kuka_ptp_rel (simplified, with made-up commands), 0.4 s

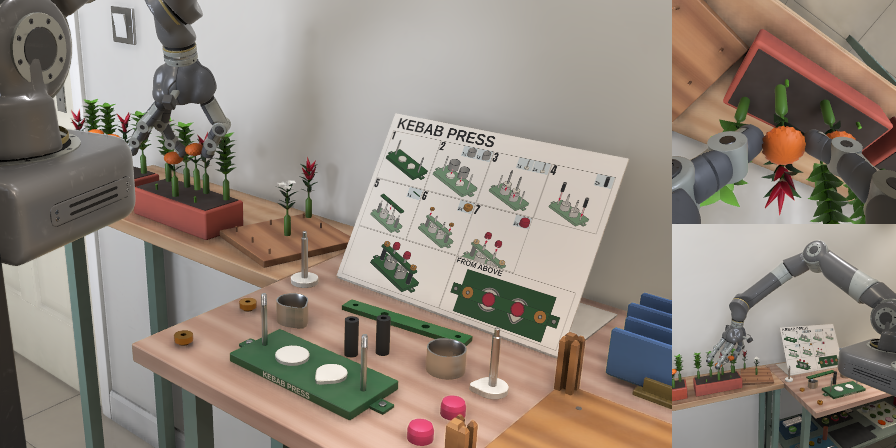R joints 1 55 33 84 -56 46 -68, 719 241 172, 24 7 -97, -26 97 0, 29, tips 0 -28 176, 30 112 167, 0 24 178, -30 113 166. Torso joints 935. Camera -544 -671 583, 85 41 -34, 44 -90 1

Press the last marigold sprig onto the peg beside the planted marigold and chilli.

PTP_REL {A1 -0.70, A2 0.54, A3 -0.45, A4 -0.27, A5 -0.41, A6 -0.95, A7 0.95}
GRIP(15.2)
